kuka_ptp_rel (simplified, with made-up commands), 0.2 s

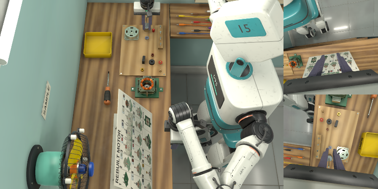R joints 65 96 -67 105 -88 87 -71, 341 -518 128, 0 1 -100, 99 -16 0, 19. L joints 109 48 -79 121 -66 104 -111, 339 177 283, 0 0 -100, 16 99 0, 51. Torso joints 371. Base. Camera 526 628 1578, -6 -46 -89, -99 14 -1

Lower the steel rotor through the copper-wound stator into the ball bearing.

R: PTP_REL {A1 -0.62, A2 1.45, A3 0.55, A4 -7.15, A5 0.97, A6 0.17, A7 -8.47}
